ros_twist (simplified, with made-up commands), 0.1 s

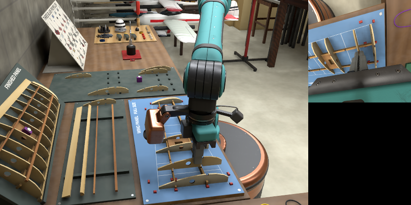R 316 608 47, 0 0 -100, 4 100 0, 2. Camera 536 1162 538, -16 -86 -49, -98 19 0

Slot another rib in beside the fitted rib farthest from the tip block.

twist: {linear: {x: 0.000, y: 0.001, z: -0.032}, angular: {x: 0.00, y: 0.00, z: 0.00}}
gripper: {position: 0.000}
